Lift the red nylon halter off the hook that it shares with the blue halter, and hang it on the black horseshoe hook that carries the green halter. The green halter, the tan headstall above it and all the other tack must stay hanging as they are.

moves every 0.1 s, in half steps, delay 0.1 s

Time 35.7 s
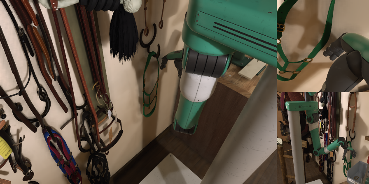C547 R547693474500600500431500572119t521486652i530630654m506630655

hold
R512502500500494500500t500501500i500499500
R535506501502488498500t500508502i500495501m500497500
R554518495504480497500t500502501i500498501
R565534480505472495500t500505501i500495501m500495500
R564550464505468493500t500505500i500494500m500495500
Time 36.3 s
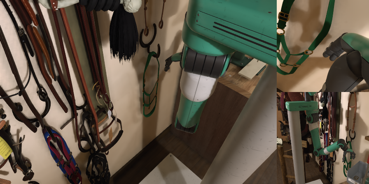C547 R556696474501600502423499563116t521491653i530627654m506628654

R553560450505466493500m500495500
R528566439504464491500t500504500i500497500m500495500
R500570431502464491500t500504500i500495500m500495500
R473566426502464489500t500505500m500495500
R452558426502462489500t500505500i500496500m500495500
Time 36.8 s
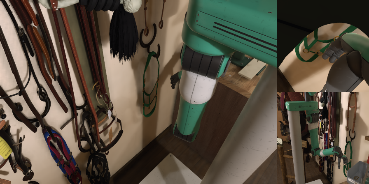C547 R564714458506599508406503534099t522498653i530617655m506620654

R435546430500462492500t500504500i500496500m500491500
R422532438499464494500t500504500i500496500m500495500
R412518447499464494500t500504500i500496500m500495500
R405506454499462494500t500504500i500496500m500497500
R400496459499462494500t500506500
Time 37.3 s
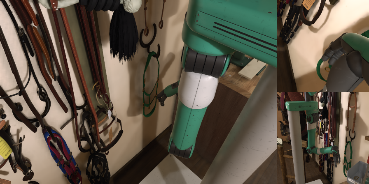C547 R544723440511599513401511499085t522505653i530611655m506611654

R398492460497464495500t500515500i500491500m500494500
R399492457497464495500t500502500i500498500m500499500
R401492453497462496500t500496500i500501500
R403492444497462496500
R408492439497464496500
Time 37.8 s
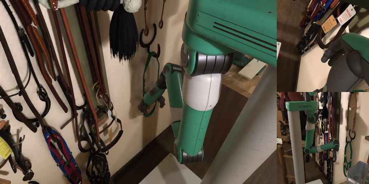C547 R515721425514598516410519460079t521509653i530607655m506608654

R413488434500464498500t500499500
R417482431502464498500
R422474428504464497500
R426466425508464500500
R429458423513466503500
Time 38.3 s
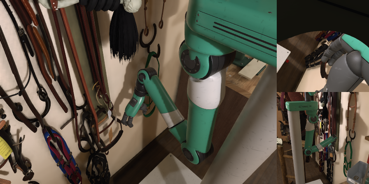C547 R495716408513596524428526435080t521508653i530608655m506608654

R433454422515468505500
R433454422517470511500
R433458422515472515500
R433462422517476521500
R431466422517480525500
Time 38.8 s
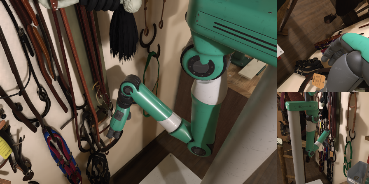C547 R477705387496591542447534422080t521508653i530608655m506608654

R433470422516482529500
R435474419513484534500
R440480416512488536500
R444484416510492537500
R448484417508494539500
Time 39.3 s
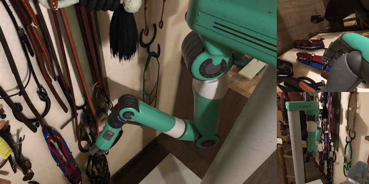C547 R459697364465577553449532420080t521508653i530608655m506608654

R453484420508494539500
R459480429508494539500
R466474442506494540500
R471466457506492540500
R474460471510492539500
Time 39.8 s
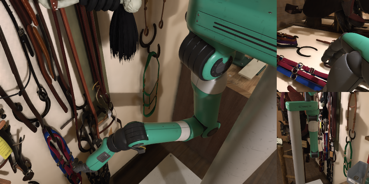C547 R446690345436553556444518419080t521508653i530608655m506608654

R476452484512494538500
R481446496512492538500
R484444503512492536500
R485444507512492536500
R485444507511494534500
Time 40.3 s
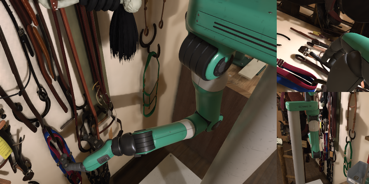C547 R441675343421525556444508417080t521508653i530608655m506608654

R487446509510496531500
R489452508508496527500
R494460509504496520500
R497472507504498511500
hold
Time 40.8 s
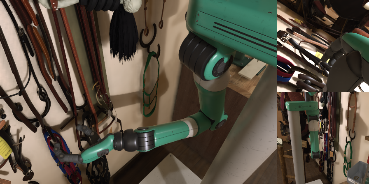C547 R438661346416502554446500416080t521508653i530608655m506608654

hold
R496504501
R484524501500504500500
R470546502500508500500
R460560502500510500500
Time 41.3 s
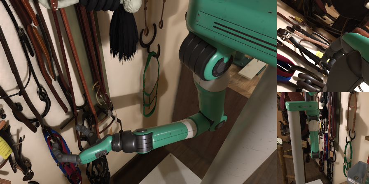C547 R436664346417500555445500417080t521508653i530608655m506608654

R454568503500510500500
R455566507500510500500
R455558511500510500500
R460546516498508500500
R466536521498506498500
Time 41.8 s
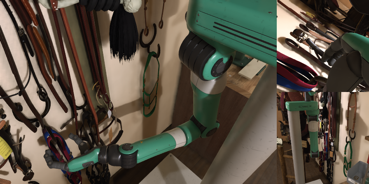C547 R423681348423499563437500423080t521508653i530608655m506608654

R470528522500506498500
R471522520500506500500
R484514513
hold
hold
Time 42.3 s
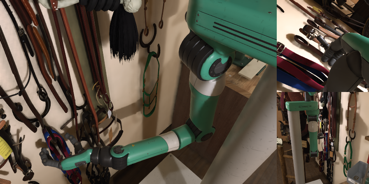C547 R417687353426500567433500426080t521508653i530608655m506608654

hold
R493500506t500502500i500498500m500497500
R488500511t500507500i500493500m500492500
R490498510t500511500i500489500m500488500
R495498507t500511500i500489500m500488500
R496500503t500510500i500488500m500488500
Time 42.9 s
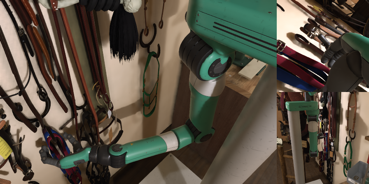C547 R415687355426500567433500426067t522514654i530601655m506601655

Rt500509500i500488500m500489500
Rt500497500i500499500m500495500
Rt500503499i500498499m500500499
Rt501514498i500493498m500499499
Rt502524496i500487497m500496498
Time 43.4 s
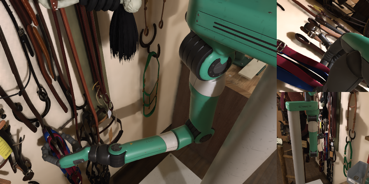C547 R414687355425500567433500425052t521519653i530592655m506590654

R500496500t502524495i500486497m500494498
R502478500t502525495i500483497m500491498
R502456498
R500438498
R500426498t500524495
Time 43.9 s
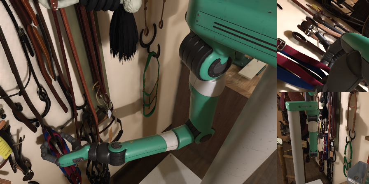C547 R415683355425500567433500425049t522521653i530591655m506590654

R500422498
R500424498
R500434500
R500448500
R500468500
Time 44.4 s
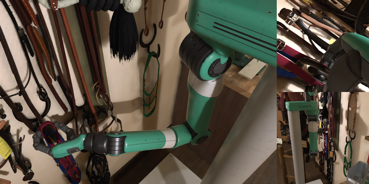C547 R415663354425500567433500425049t522521653i530591655m506590654

hold
hold
hold
R510500488
R521498475
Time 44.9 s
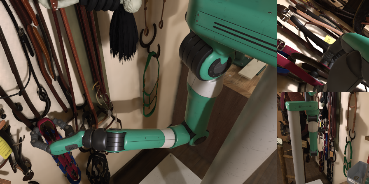C547 R415659354425500567433500425049t522521653i530591655m506590654

R532498467500498500500
R537500462500496500500
R544496454500488500500
R551492451500480500500
R552486455500474500500
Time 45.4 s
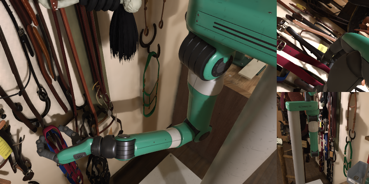C547 R424659345422500563437500422049t522521653i530591655m506590654

R545482460500472500500
R531476471500472500500
R519472484500472500500
R509472496500474500500
R498472502500476502500
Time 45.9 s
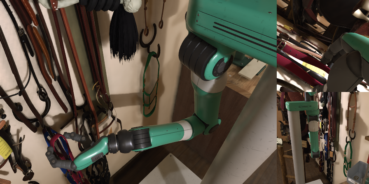C547 R434654334409501542458500409049t522521653i530591655m506590654

R493476504500478502500
R491480506500478500500
R493484507500478500500
R493484507500476500500
R498482511500472500500
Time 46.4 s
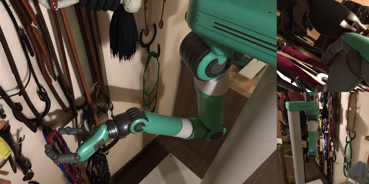C547 R433649335402501521479500402049t522521653i530591655m506590654

R504478518500468500500
R513476526500466500500
R525474534500464500500
R543476542500464500500
R559480551500468500500
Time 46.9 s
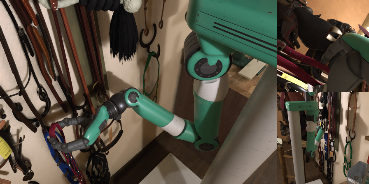C547 R436643339400500490510500400049t522521653i530591655m506589654

R571482557500472500500
R578486562500476500500
R581488565500482498500
R581488567500488498500
R578486572
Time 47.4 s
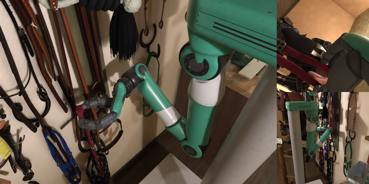C547 R458638357407499464536500407049t522521653i530591655m506590654

R573484575500502498500
R567482578500508498500
R564480581500514498500
R560478584500520498500
R558476584500526498500
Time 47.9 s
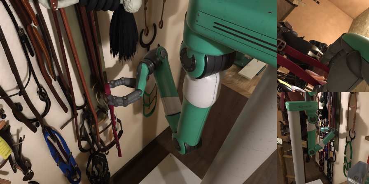C547 R476633377405500468532500405049t522521653i530591655m506590654

R558476584498530500500
R558476582498534500500
R559478580498538498500
R563480577498538498500
R566484574500538500500
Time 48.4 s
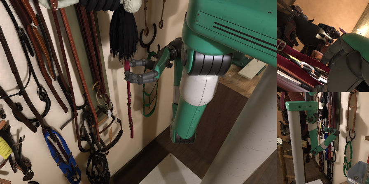C547 R492627401400500497503500400049t522521653i530591655m506590654

R570490571498540500500
R571496569498540500500
R573502567498540500500
R572510563498540500500
R570518561498540500500
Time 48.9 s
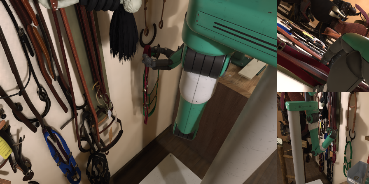C547 R512625422405499533467501405049t522521653i530591655m506590654

R563522559498538498500
R556524556498534498500
R543524550498530500500
R528524547498526500500
R516522540498522498500
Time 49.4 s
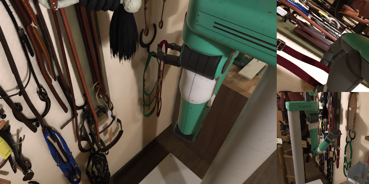C547 R530631440422499563437500422049t522521653i530591655m506590654

R509520533498518498500
R503514524
R500506510498504500500
R500500502
hold
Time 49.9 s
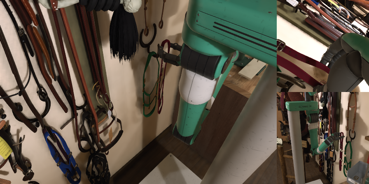C547 R531635447429500570430500429049t522521653i530591655m506590654

hold
R496508511
R490522531
R484530542
R481532547
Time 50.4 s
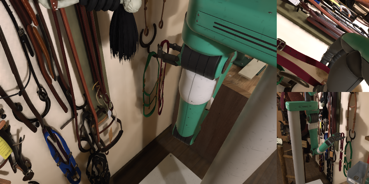C547 R530637450429500570430500429049t522521653i530591655m506590654

R478524543
R474514540
R474514534
R477522527
R487536515
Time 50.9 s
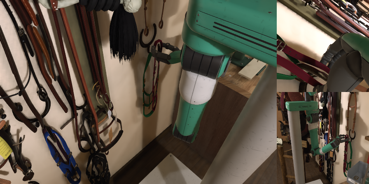C547 R523644461429500570430500429049t522521653i530591655m506590654

R498548502
R503550495
R503548495
R502542498
R500536500
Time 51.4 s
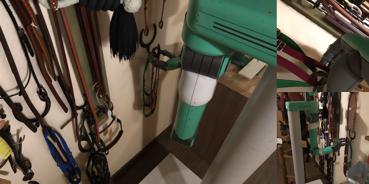C547 R522658463429500570430500429049t522521653i530591655m506590654

R500530502
R498526500
R500520500
hold
hold
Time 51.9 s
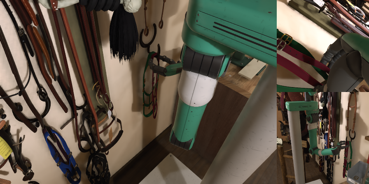C547 R522665463429500570430500429049t521521653i530590655m506590654

R500498498
Rt501523496i499485497m501492498
R500500498t500511499i499493499m501496499
R502502500t500499500i501500500m499500500
R502500500i500501500m499501500
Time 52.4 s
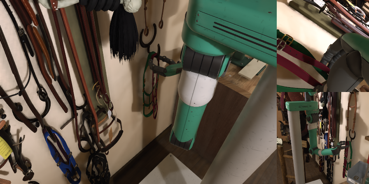C547 R522665463429500570430500429049t521521653i530591655m506590655

R502498498t500499500i500502500m500502500
R506498491t500499500i500502500m500503500
R515496483500502500500t500497500i500503500m500504500
R525492472500506500500t500493500i500511500m500510500
R532488465500508500500t500488500i500515500m500514500
